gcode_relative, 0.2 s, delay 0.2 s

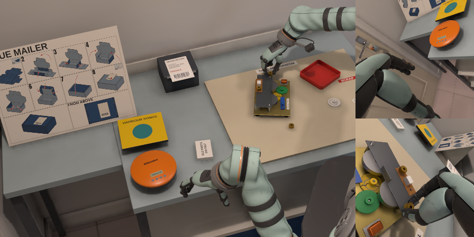R 410 -514 70, 1 -1 -100, 78 62 0, 3, tips 13 28 104, 13 50 106, 6 37 53. L 391 102 194, 0 0 -100, -100 0 0, 81, tips 13 10 103, 18 -89 104, 3 -89 105. Base. Camera 83 775 1222, 33 -62 -71, -92 -40 -8

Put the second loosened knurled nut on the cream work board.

T1 G91 G1 X-0.1 Y1.0 Z1.0 A0.1 B-0.2 C0.1 S0.0
T2 G91 G1 X0.1 Y0.4 Z-0.1
